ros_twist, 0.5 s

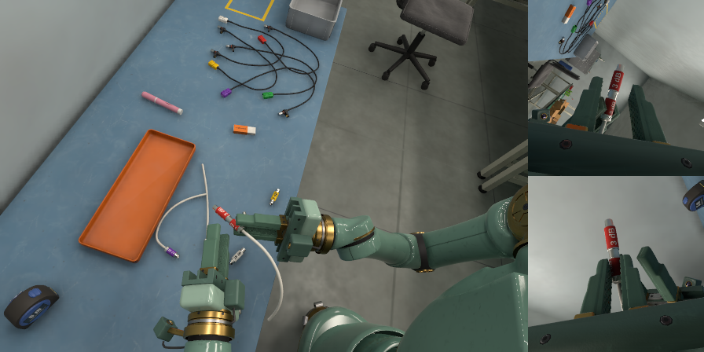R 539 -120 206, 96 26 9, -4 45 -89, 11. L 569 -89 200, 27 -96 -10, 43 2 90, 30. Camera 528 77 706, 0 -52 -86, -95 -28 16

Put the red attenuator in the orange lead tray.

right_twist: {linear: {x: 0.024, y: -0.029, z: 0.050}, angular: {x: -0.45, y: -0.49, z: 0.16}}
right_gripper: {position: 0.000}
left_twist: {linear: {x: -0.018, y: 0.031, z: 0.057}, angular: {x: 0.51, y: -0.45, z: 0.23}}
left_gripper: {position: 0.040}
